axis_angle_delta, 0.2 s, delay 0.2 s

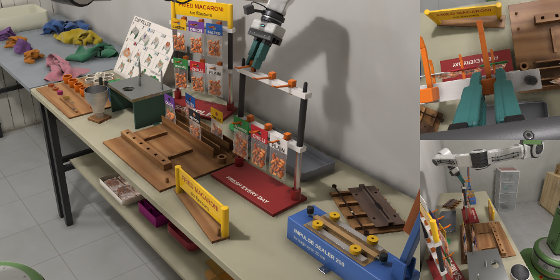R 802 -117 370, -49 -10 -86, -20 98 0, 16. Base. Camera 41 -1386 882, 39 80 -46, 90 -44 -2

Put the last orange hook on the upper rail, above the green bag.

position: -0.7 -0.1 -0.8; gripper: 0.0
base: 0.0 0.0 0.0
